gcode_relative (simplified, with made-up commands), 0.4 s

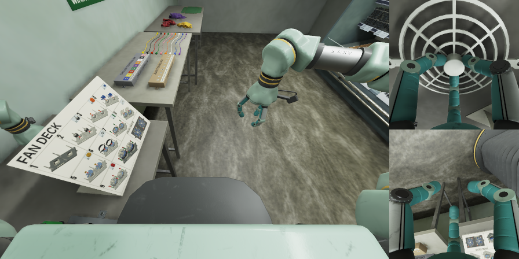R 461 -222 209, 0 0 -100, -59 81 0, 50, tips 0 -33 147, 29 17 147, -29 16 147. L 416 676 39, 0 0 -100, 91 -41 0, 29, tips 0 23 146, 20 -11 145, -20 -11 146. Base. Head 0 52. Camera 102 3 583, 62 0 -79, 0 -100 0

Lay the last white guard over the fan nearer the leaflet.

T1 G91 G1 X0.0 Y0.0 Z0.0 A0.0 B0.0 C0.0 S50.2
T2 G91 G1 X-10.8 Y-23.8 Z19.4 A0.0 B0.0 C18.3 S13.9
T2 M100 (thumb) 0.0 -4.4 -2.5
T2 M100 (index) -5.2 2.3 -3.6
T2 M100 (middle) 4.5 3.1 -2.8
